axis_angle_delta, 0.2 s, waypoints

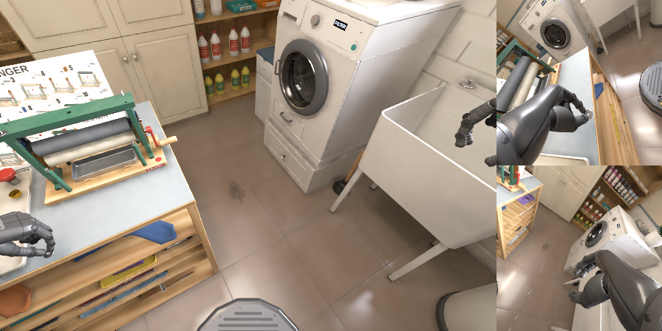R 335 -395 1163, 0 0 -100, 94 34 0, 33, tips 15 23 125, 24 70 126, 6 71 126, -10 40 66, -21 39 60. L 254 485 910, 0 0 -100, -76 65 0, 0, tips 20 -42 125, 22 -59 125, 6 -44 74, -10 -40 67, -22 -39 60. Base. Head 0 50. Camera 69 2 1439, 64 0 -77, 0 -100 0

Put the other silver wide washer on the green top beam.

right position: 0.0 0.1 0.1; rotation: -0.98 -0.17 -0.05 0.1; gripper: 3.3; thumb: 0.0 0.0 0.0; ring: 0.0 0.0 0.0; little: 0.0 0.0 0.0
left position: -0.1 0.1 0.0; rotation: -0.69 -0.71 0.18 0.1; thumb: 0.1 -0.2 -0.1; index: 0.0 0.3 -0.1; middle: 0.0 0.0 -0.1; ring: 0.0 0.0 0.0; little: 0.0 0.1 -0.1
base: -0.1 3.5 -1.7
